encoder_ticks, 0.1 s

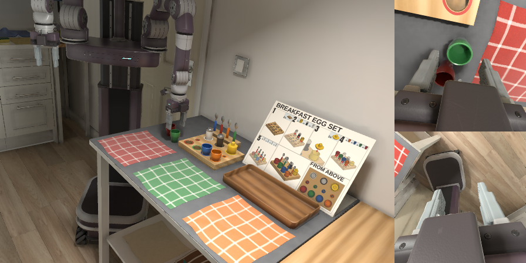R joints 8 -2 30 121 1 31 -8, 328 -221 1116, 0 1 -100, 0 -100 -1, 55. L joints 27 37 47 97 -8 -1 19, 319 319 885, 0 0 -100, 61 -79 0, 67. Torso joints 847. Base. Camera 1655 275 1474, -90 10 -42, 6 99 11
2134,2024,2388,3426,2057,2403,1953,55,2351,2469,2580,3149,1958,2042,2262,67,847,0,0,2048

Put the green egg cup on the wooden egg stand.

2133,2024,2388,3426,2057,2403,1953,55,2351,2482,2584,3137,1959,2040,2261,63,847,0,0,2048
